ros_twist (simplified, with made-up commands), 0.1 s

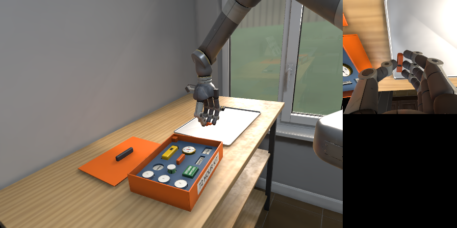R 670 102 91, 0 0 -100, 37 -93 0, 12, tips 0 -19 176, 30 17 178, 0 17 178, -30 16 178. Base. Camera -116 608 484, 86 -37 -35, -42 -90 -9

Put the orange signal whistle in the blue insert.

twist: {linear: {x: -0.077, y: 0.063, z: 0.016}, angular: {x: 0.01, y: -0.06, z: 0.72}}
gripper: {position: 0.000}
thumb: {thumb_x: 0.000, thumb_y: 0.000, thumb_z: 0.000}
index: {index_x: 0.000, index_y: 0.000, index_z: 0.000}
middle: {middle_x: 0.000, middle_y: 0.000, middle_z: 0.000}
ring: {ring_x: 0.000, ring_y: 0.000, ring_z: 0.000}
cmd_vel: {linear: {x: 0.000, y: 0.000}, angular: {z: 0.00}}
